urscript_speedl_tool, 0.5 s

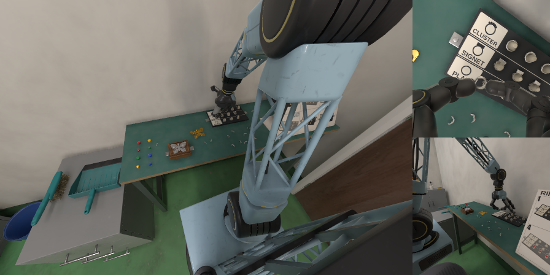R 90 556 656, -9 98 19, 72 -7 69, 13, tips 0 -20 158, 30 111 167, 0 16 160, -30 111 168. Camera 624, 0 77 64, 100 0 0

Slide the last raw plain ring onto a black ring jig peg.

speedl(in_tool([-0.128, 0.175, -0.012, 0.04, 0.02, -0.19]), a=5)
rq_move(255)
set_thumb([0.000, 0.000, 0.000])
set_index([0.000, 0.000, 0.000])
set_middle([0.000, -0.003, 0.000])
set_ring([0.000, 0.000, 0.000])
